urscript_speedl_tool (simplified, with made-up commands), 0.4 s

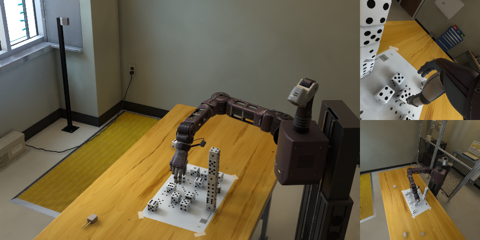R 31 1126 1606, 1 100 0, -35 0 -94, 57, tips 12 4 105, 20 74 105, 6 74 105, -8 34 55, -18 33 50. Base. Camera 1261, 1 47 88, 100 -2 0

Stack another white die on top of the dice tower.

speedl(in_tool([-0.049, 0.001, 0.162, -0.01, 0.00, -0.03]), a=5)
rq_move(74)
set_thumb([0.000, 0.000, 0.000])
set_index([0.000, 0.000, 0.000])
set_middle([0.000, 0.000, 0.000])
set_ring([0.000, 0.000, 0.000])
set_little([0.000, 0.000, 0.000])
set_base([0.000, 0.000, 0.000])
